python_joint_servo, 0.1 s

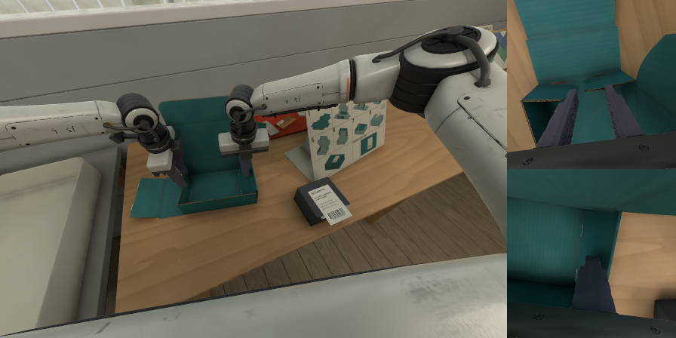R joints 98 12 -113 84 -83 69 -113, 488 -32 882, 6 0 -100, 4 -100 0, 0. L joints 95 38 -108 98 -93 72 -28, 495 175 883, 10 -1 -99, 99 3 10, 42. Torso joints 377. Base. Head -8 52. Camera 141 -12 1340, 61 -8 -79, -14 -99 0
right.servo_j([1.709, 0.214, -1.965, 1.470, -1.442, 1.206, -1.964])
right.gripper.move(0.000)
left.servo_j([1.650, 0.660, -1.877, 1.707, -1.626, 1.252, -0.487])
left.gripper.move(0.042)
torso.move(0.377)
base.move(0.000, 0.000, 0.000)
head.move(-0.140, 0.908)

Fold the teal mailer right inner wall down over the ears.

right.servo_j([1.715, 0.269, -1.964, 1.492, -1.437, 1.214, -1.999])
left.servo_j([1.613, 0.649, -1.897, 1.672, -1.625, 1.239, -0.516])
left.gripper.move(0.044)
torso.move(0.376)
